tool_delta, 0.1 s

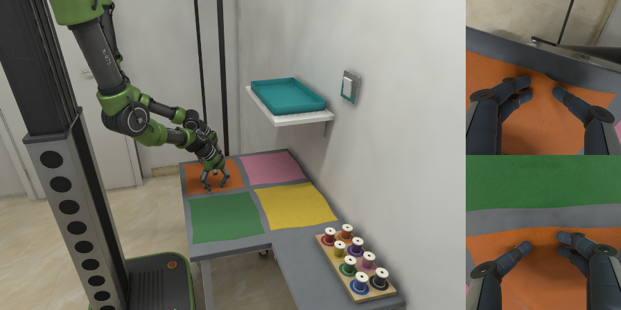R -97 761 1074, 0 100 0, -98 0 -21, 35, tips 0 -25 144, 12 27 146, -12 27 146. L -135 761 1279, -1 100 0, 92 1 38, 29, tips 0 21 144, 12 -26 146, -12 -23 146. Base. Camera 777, -2 50 87, 100 3 0

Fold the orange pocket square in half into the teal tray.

R500499502501500500483t500509498i500492498m500492498 L500501501500500500497t500499501i500505500m500501500 B500500500
